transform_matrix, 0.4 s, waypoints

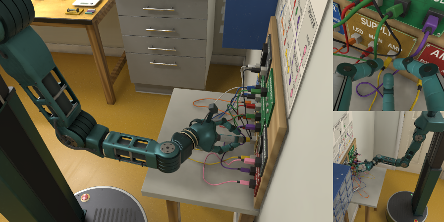R 604 21 84, 90 20 -38, 8 -95 -31, 20, tips 0 -18 153, 15 9 152, -16 9 152. Camera 447 -539 746, -6 72 -69, 100 3 -6
matrix: 0.418 0.081 0.905 0.604 -0.254 -0.946 0.202 0.021 0.872 -0.314 -0.375 0.084; gripper: 0.020; thumb: 0.000 -0.018 0.153; index: 0.015 0.009 0.152; middle: -0.016 0.009 0.152

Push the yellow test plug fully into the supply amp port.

matrix: 0.419 0.080 0.904 0.620 -0.254 -0.946 0.202 0.023 0.872 -0.314 -0.376 0.075; gripper: 0.021; thumb: 0.000 -0.019 0.153; index: 0.016 0.010 0.152; middle: -0.017 0.009 0.152
